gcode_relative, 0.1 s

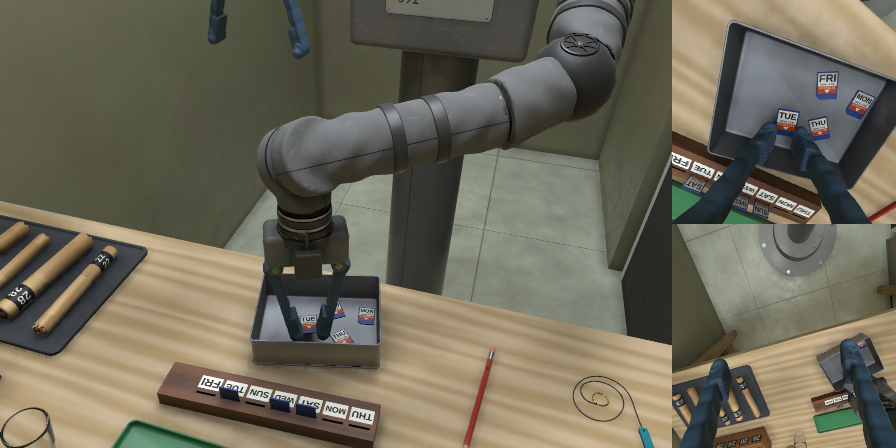R 361 -214 323, 0 1 -100, 12 99 1, 124. L 607 -57 40, 7 3 -100, -40 92 0, 18. Camera 1090 134 613, -75 -24 -61, -30 95 0

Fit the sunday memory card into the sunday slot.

T1 G91 G1 X16.8 Y9.1 Z-12.4 A0.8 B-0.1 C-4.1 S84.0
T2 G91 G1 X-0.7 Y1.7 Z9.9 A-2.7 B1.7 C0.9 S14.6
